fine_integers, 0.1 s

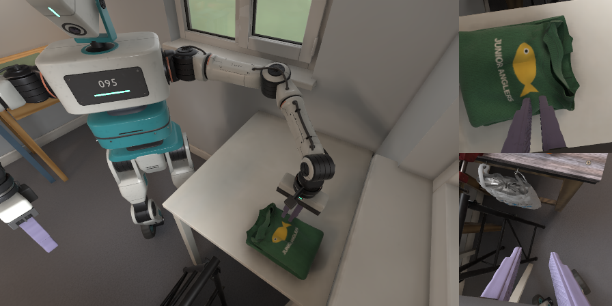R 455 -215 971, 18 0 -98, -70 -70 -13, 46. L 518 458 862, -7 -6 -100, -78 -62 9, 13. Base. Camera 793 187 1507, -67 18 -72, 27 96 -1
45470,-21528,97065,-28225,11911,-2568,4571,51753,45793,86235,27549,-13332,-561,1304,0,0,0

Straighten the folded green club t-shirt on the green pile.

45461,-21529,97070,-28224,11910,-2570,4571,51684,45580,85735,27548,-13342,-558,1304,0,1,-1
